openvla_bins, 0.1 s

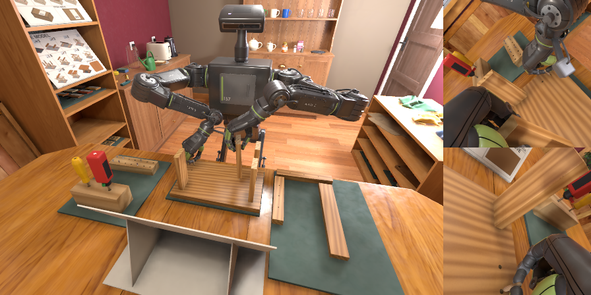R -129 66 941, -20 79 57, -67 32 -67, 0, tips 18 36 106, 19 53 108, 7 44 67, -10 42 59, -21 40 54. L 59 -5 753, -1 87 49, 97 12 -20, 11, tips 17 -33 124, 21 -60 126, 4 -59 126, -12 -56 120, -28 -57 109. Base. Camera 1397, 0 -83 -56

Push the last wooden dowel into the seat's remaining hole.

128 128 128 128 128 128 0 128 128 128 128 128 128 128 128 128 128 128 128 128 128 128 128 128 128 128 128 128 0 128 128 128 128 128 128 128 128 128 128 128 128 128 128 128 128 128 128
